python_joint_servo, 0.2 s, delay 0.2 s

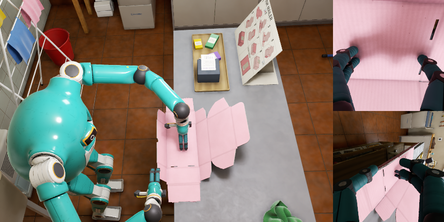R joints 42 61 -12 105 113 -75 -60, 451 -176 84, -2 83 -56, -2 56 83, 39, tips 0 -29 146, 12 28 146, -12 28 147. L joints 91 32 -56 73 72 -96 -33, 570 58 18, 0 0 -100, -2 100 0, 110, tips 0 64 146, 12 -63 147, -12 -63 147. Torso joints 424. Base. Camera 599 -673 1386, -7 54 -84, 100 2 -7
right.servo_j([0.729, 1.071, -0.214, 1.827, 1.975, -1.314, -1.051])
right.gripper.move(0.039)
right.move_thumb(0.000, -0.029, 0.146)
right.move_index(0.012, 0.028, 0.146)
right.move_middle(-0.012, 0.028, 0.147)
left.servo_j([1.582, 0.562, -0.981, 1.273, 1.254, -1.683, -0.578])
left.gripper.move(0.110)
left.move_thumb(0.000, 0.064, 0.146)
left.move_index(0.012, -0.063, 0.147)
left.move_middle(-0.012, -0.063, 0.147)
torso.move(0.424)
base.move(0.000, 0.000, 0.000)

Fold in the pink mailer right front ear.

right.servo_j([0.737, 1.071, -0.218, 1.824, 1.974, -1.318, -1.051])
right.gripper.move(0.075)
right.move_thumb(0.000, -0.050, 0.146)
right.move_index(0.012, 0.048, 0.146)
right.move_middle(-0.012, 0.048, 0.147)
left.servo_j([1.579, 0.554, -0.993, 1.263, 1.247, -1.683, -0.584])
left.move_thumb(0.000, 0.064, 0.145)
left.move_middle(-0.012, -0.062, 0.147)
